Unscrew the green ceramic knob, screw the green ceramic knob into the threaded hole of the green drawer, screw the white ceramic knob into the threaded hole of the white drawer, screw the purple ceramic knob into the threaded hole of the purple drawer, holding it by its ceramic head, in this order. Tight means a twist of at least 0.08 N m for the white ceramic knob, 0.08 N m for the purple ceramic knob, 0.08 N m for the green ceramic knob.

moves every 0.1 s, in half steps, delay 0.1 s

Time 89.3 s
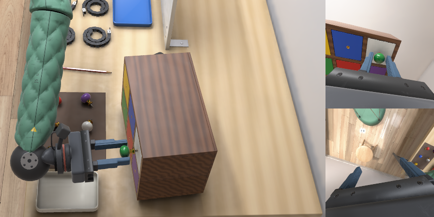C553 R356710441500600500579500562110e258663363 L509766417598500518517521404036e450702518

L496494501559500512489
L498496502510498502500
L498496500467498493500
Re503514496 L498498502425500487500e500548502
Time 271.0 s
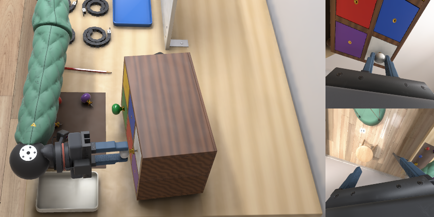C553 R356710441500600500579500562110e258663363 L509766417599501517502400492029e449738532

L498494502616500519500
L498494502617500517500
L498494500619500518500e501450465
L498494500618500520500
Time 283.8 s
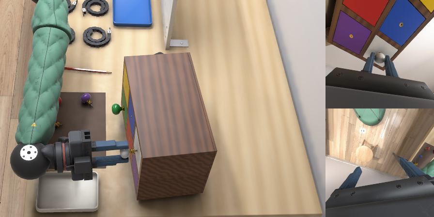C553 R356710441500600500579500562110e258662363 L509766417599500517498401514029e448741533

L498494502616500519500
L498494502615500517500e506450471
L498494502619500518500
L498494502618500520500
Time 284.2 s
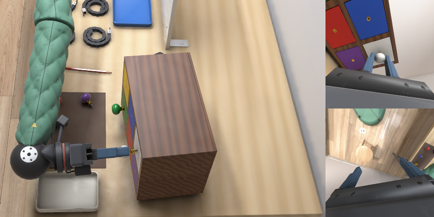C553 R356710441500600500579500562110e258662363 L509766417599500517511426434029e451728530

L498494502618500520500e500450467
L498494502616502519500
L498494502618500520500
L498494502616500519500e493454462
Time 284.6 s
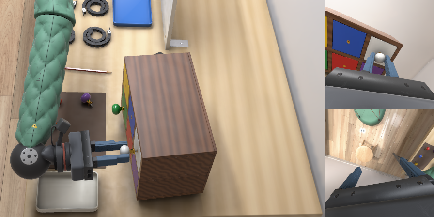C553 R356710441500600500579500562110e258663363 L509766417599501517517504401029e452717526

L498494502616500519500
L498494502616500519500
L498494502617500517500e487456453
L498494502616500519500
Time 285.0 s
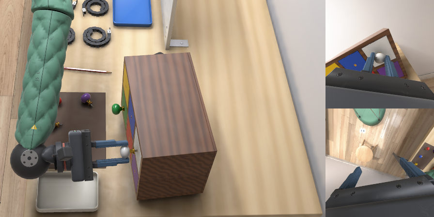C553 R356710441500600500579500562110e258662363 L509766417599501516511573432029e451708523

L498494502616500519500
L498494502601500516510e481462451
L498494502520500502507
L498494502435500489500
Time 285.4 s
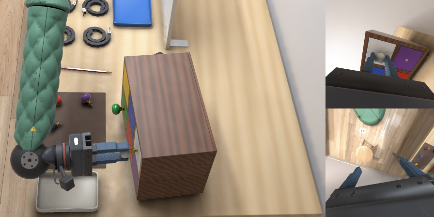C553 R356710441500600500579500562110e258662363 L509766418599500516500600499038e449696516

L498500502391500482500
L500498502382500478500
L496496499382500478500e500568508
L496496499382500478500
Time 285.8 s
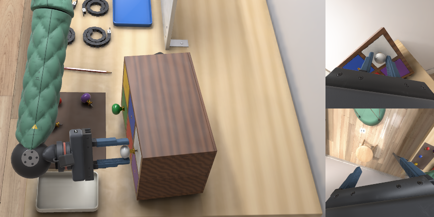C553 R356710441500600500579500562110e258662363 L510766418599501516513562423036e452708523

L494494499384500479500
L498496502382500478500e495568507
L498496502380500478500
L496498499382500480500
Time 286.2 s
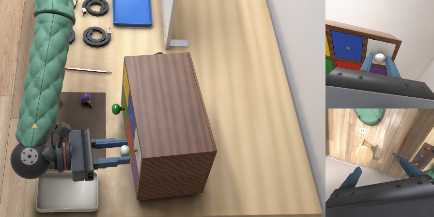C553 R356710441500600500579500562110e258663363 L510766418599500517516478404036e452720528

L496498499385500481500e488562500
L496496501386500479500
L496494501384500479500
L498498502384500479500e484562497
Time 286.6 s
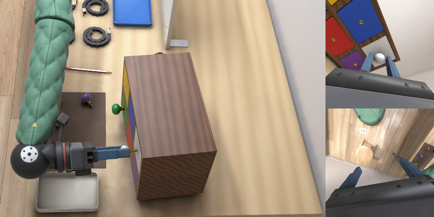C553 R356710441500600500579500562110e258662363 L509766418599501517508412453036e450732531

L498496502380500478500
L496496499382500478500
L496496501384500479500e477560491
L496496501390500480500
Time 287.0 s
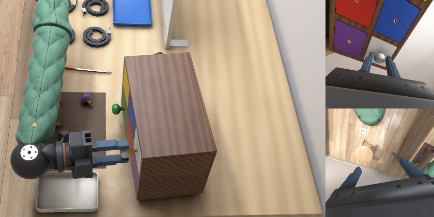C553 R356710441500600500579500562110e258662363 L509766418599500517494408538036e447744534

L496496499411500484500
L496498499439500490490e484532487
L498494500488500498500
L498494502534500505500
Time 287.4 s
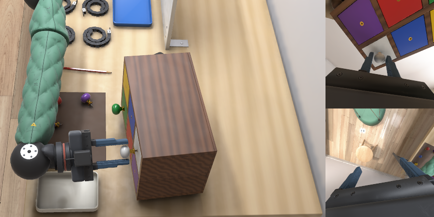C553 R356710441500600500579500562110e258662363 L509766417599500517488433573029e445750534

L496494501575500511500
L496494501605500517500e512452480
L496494501616500519497
L498494502618500520500
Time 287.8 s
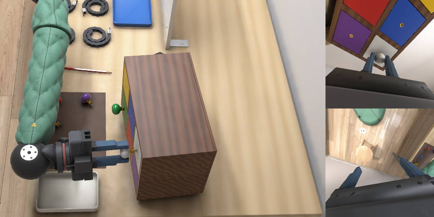C553 R356710441500600500579500562110e258662363 L509766417599500517498401514029e448740533

L498494502616500519500e507450475
L498494502621500518497
L498494502617500517500
L498494502618500520500e502452470
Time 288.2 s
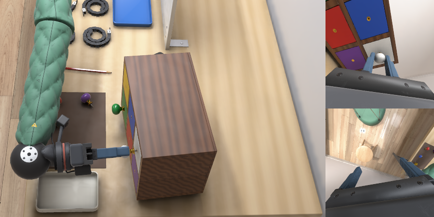C553 R356710441500600500579500562110e258662363 L509766417599500517510419442029e450731531

L498494502618500520500
L498494500618500520500
L498494500615500519500e495452462
L498494502616502519497
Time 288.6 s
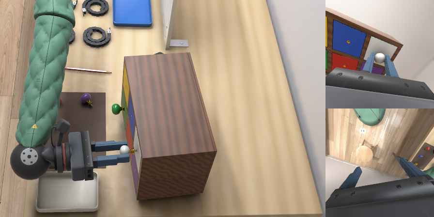C553 R356710441500600500579500562110e258662363 L509766417599500517517494402029e452720527

L498494502616502519500
L498494502616500519500e490456457
L498494502618500520500
L498494502618500520500
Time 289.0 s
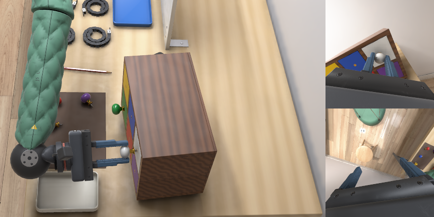C553 R356710441500600500579500562110e258663363 L509766417599501516509580441029e451705521

Re505510497 L500494502617500517500e482454447
L500494502607500515500
L498494502571500510500
hold
